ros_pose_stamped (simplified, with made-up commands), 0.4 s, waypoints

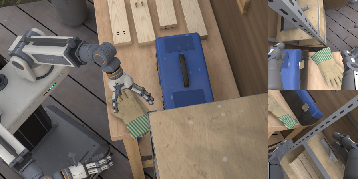R 573 6 1040, 42 89 -19, 62 -12 78, 93, tips 0 -58 146, 12 52 147, -12 52 147. L 568 215 1165, 53 -14 -83, -71 -62 -34, 126, tips 0 75 145, 12 -74 147, -12 -74 147. Camera 1050 -245 2496, -34 34 -88, 80 59 -8
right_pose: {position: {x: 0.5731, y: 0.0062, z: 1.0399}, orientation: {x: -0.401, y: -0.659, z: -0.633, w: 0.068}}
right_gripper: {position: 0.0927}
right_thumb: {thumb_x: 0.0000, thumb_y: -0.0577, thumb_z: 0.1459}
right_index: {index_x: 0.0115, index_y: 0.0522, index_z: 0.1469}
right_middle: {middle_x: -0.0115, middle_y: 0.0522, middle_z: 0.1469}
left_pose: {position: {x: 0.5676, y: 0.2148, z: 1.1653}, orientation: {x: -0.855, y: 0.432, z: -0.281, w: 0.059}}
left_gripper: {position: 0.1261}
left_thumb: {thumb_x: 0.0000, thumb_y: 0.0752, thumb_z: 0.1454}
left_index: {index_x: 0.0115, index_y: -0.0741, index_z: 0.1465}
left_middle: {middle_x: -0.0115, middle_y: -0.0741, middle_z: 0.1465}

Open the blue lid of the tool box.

right_pose: {position: {x: 0.5065, y: 0.0300, z: 1.0002}, orientation: {x: -0.184, y: -0.778, z: -0.599, w: 0.045}}
right_gripper: {position: 0.0681}
right_thumb: {thumb_x: 0.0000, thumb_y: -0.0447, thumb_z: 0.1458}
right_index: {index_x: 0.0115, index_y: 0.0401, index_z: 0.1468}
right_middle: {middle_x: -0.0115, middle_y: 0.0401, middle_z: 0.1468}
left_pose: {position: {x: 0.5367, y: 0.2645, z: 1.1518}, orientation: {x: -0.761, y: 0.611, z: -0.171, w: 0.136}}
